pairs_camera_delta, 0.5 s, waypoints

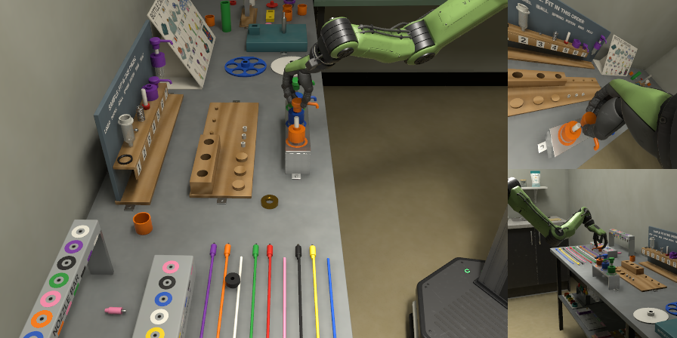R 111 -175 1270, 2 78 62, -65 -46 61, 23, tips 16 26 124, 24 64 125, 7 65 125, -10 43 56. Base. Camera 857, -3 -78 -62

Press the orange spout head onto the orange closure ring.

position x=-2 y=+11 z=+3 rotation rx=-0.4 ry=+0.6 rz=-2.1 grip=-16 thumb thumb_x=+3 thumb_y=+29 thumb_z=-11 index index_x=-3 index_y=-15 index_z=-5 middle middle_x=-1 middle_y=-13 middle_z=-6 ring ring_x=+0 ring_y=-1 ring_z=+1 | base forward=+0 left=+0 turn_left=+0.0
